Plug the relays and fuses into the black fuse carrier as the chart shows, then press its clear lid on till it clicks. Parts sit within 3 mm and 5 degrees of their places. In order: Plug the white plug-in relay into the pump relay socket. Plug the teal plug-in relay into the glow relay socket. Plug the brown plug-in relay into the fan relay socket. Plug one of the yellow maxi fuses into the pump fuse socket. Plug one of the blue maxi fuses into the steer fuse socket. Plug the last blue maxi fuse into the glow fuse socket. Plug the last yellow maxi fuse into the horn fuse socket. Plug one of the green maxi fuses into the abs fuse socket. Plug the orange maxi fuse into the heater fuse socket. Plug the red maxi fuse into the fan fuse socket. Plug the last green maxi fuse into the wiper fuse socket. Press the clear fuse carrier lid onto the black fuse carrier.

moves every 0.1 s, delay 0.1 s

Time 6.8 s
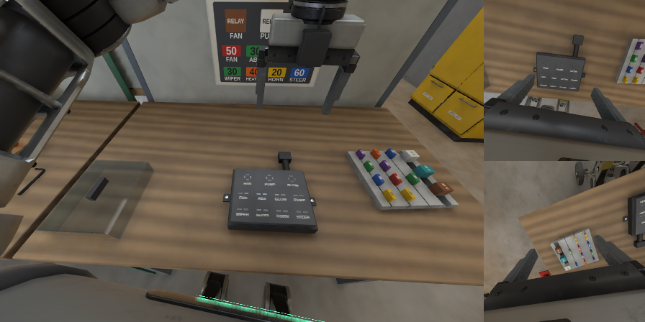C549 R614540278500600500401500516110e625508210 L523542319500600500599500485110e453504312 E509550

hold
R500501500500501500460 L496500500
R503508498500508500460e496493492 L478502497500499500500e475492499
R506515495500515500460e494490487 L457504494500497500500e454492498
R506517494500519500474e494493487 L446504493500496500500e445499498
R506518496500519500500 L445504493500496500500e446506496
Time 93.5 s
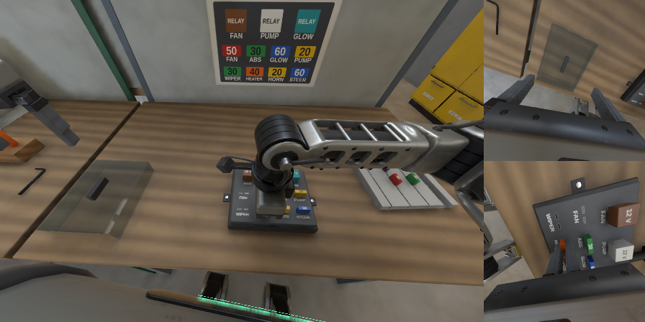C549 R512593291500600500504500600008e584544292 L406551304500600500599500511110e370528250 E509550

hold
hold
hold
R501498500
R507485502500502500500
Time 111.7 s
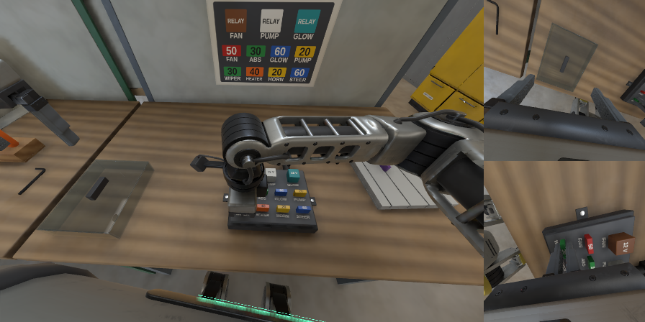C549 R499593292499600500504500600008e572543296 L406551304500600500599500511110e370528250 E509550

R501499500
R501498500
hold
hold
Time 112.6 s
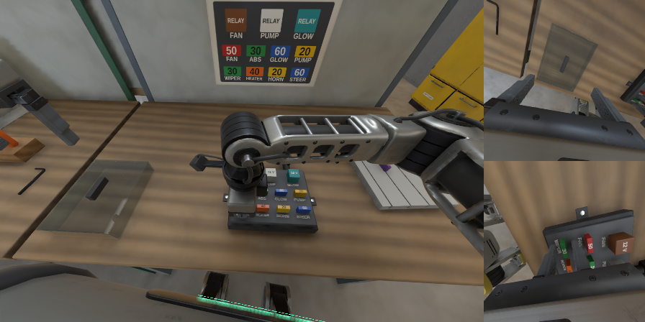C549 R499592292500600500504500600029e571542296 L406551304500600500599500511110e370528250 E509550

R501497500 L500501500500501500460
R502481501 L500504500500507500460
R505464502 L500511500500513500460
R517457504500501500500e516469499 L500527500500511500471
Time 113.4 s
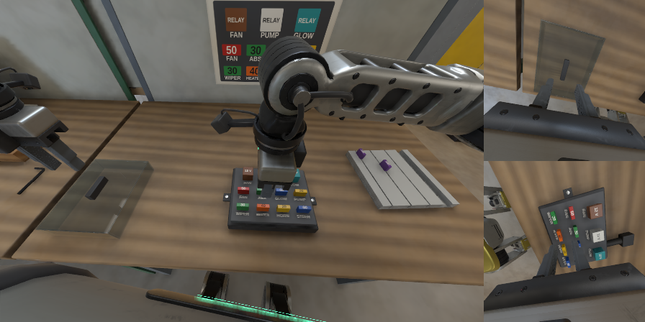C549 R514571295500600500509500600029e583528294 L406570304500600500600500496042e370529244 E509550

R556498503499505500500 L500532500
R556500499499505500500 L500518499
R555500496500505499500
R554500492500505499500
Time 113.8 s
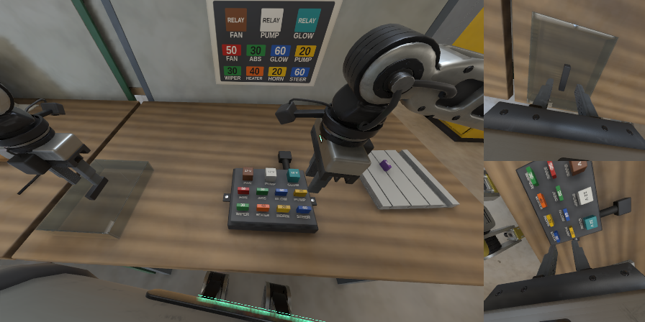C549 R538570296499600500516500599029e605529280 L406581304500600500600500496042e370528242 E509550

R554500489500505499500
R554500486500505500500
R553500483500505500500e528496440
R551501479499505499500
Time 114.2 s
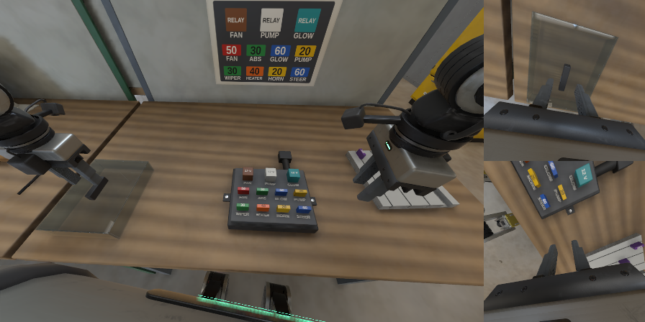C549 R561570291499600500523500597029e621530258 L406581304500600500600500497042e370529241 E509550

R549500477500505499500
R545500476500504500500
R538500477500503500500
R523500486
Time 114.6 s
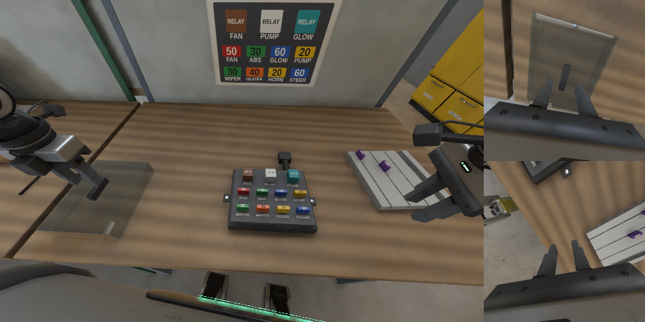C549 R581571281499600500529500596029e629528231 L406582304500600500600500497042e370528242 E509550

R508500495
hold
hold
L500513501500501500500
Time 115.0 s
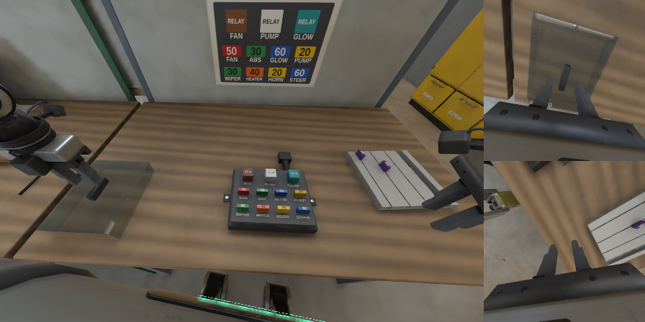C549 R585571279500600500530500595029e629527222 L406582304500600500600500497042e370528241 E509550

L499525502500502500500
L499525501
L500516500
L501508500
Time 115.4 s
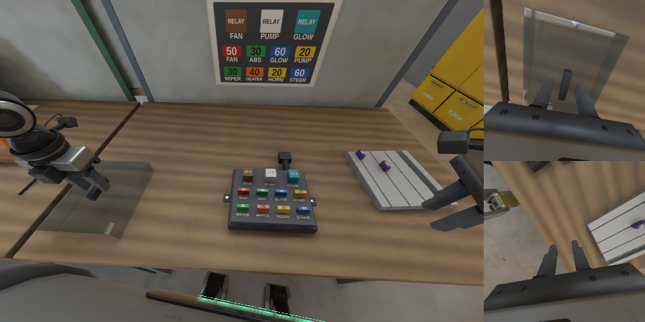C549 R585571279500600500530500595029e629528222 L406590304500600500600500495042e370528242 E509550

hold
hold
L500499500500500500460
L500499500500500500460
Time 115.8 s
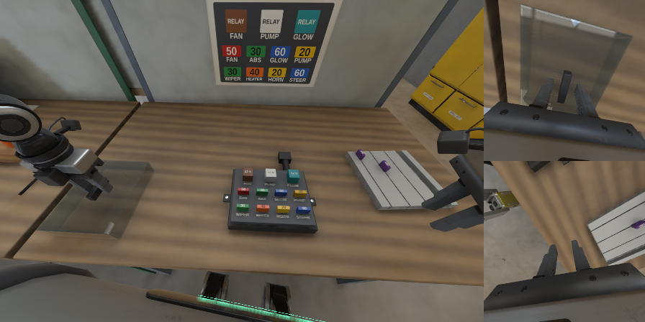C549 R585571279500600500530500595029e629528222 L406591304500600500600500495037e370528243 E509550

L499500500500500500478
hold
L500497500
L500484500
L501469501
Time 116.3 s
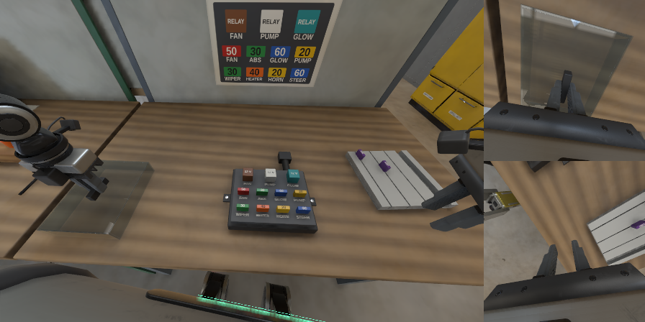C549 R585571279500600500530500595029e629528222 L406591304500600500600500495013e370528242 E509550

L506456502
L514453505500501500500
L526465510500506500500
L537480514500513500500
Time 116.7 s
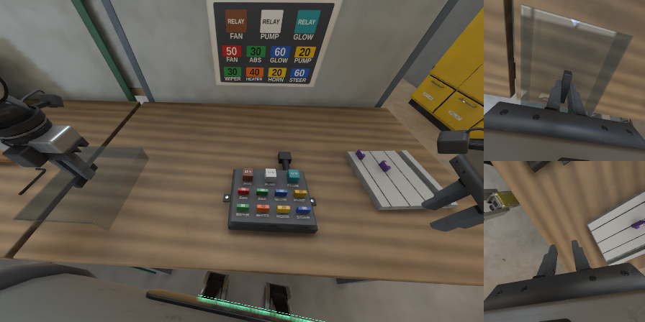C549 R585571279500600500530500595029e629528222 L409575305500600500600500494013e370528245 E509550

L542492515500517500500
L543497513500518500500
L542499511500519500500
L542500510500520499500
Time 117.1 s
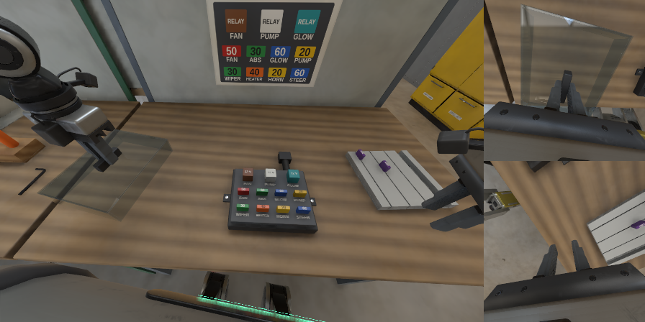C549 R585571279500600500530500595029e629528222 L426569311499600500596501472013e373527263 E509550

Re500501500 L541500508500520499500e518495539
L541499507500519500500e520495538
L542499506500519500500e522495537
L542500504500519500500
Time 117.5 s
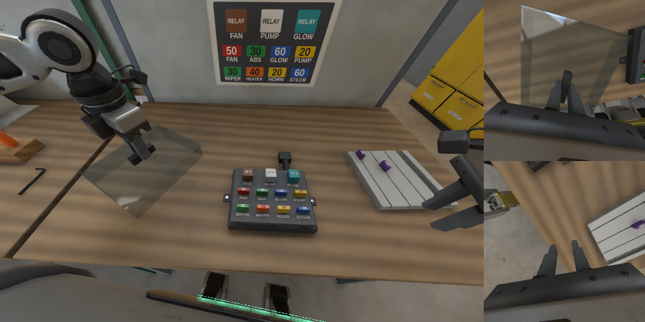C549 R585571279500600500530500595029e629528222 L443569315500600500584500446013e381525281 E509550

L541499502500519500500
L542499501500519499500
L542499500500519499500
L542500498501519500500
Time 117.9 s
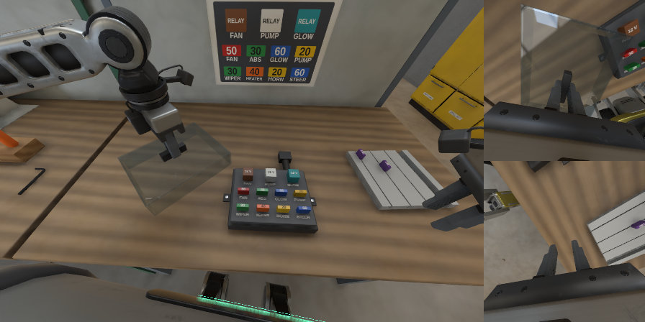C549 R585571279500600500530500595029e629528222 L461569316500600500565500424013e393524296 E509550

L541500496501519500500
L541499495500519499500e536496522
L542499494499519499500e537495520
L542499492500520500500
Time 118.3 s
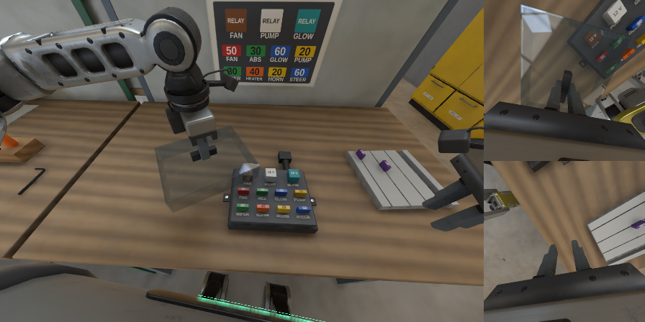C549 R585571279500600500530500595029e629528222 L479569315500600500541500409013e408523307 E509550

L541499491500520500500
L541500489500519500500
L542500488500519499500
L542501486500518499500
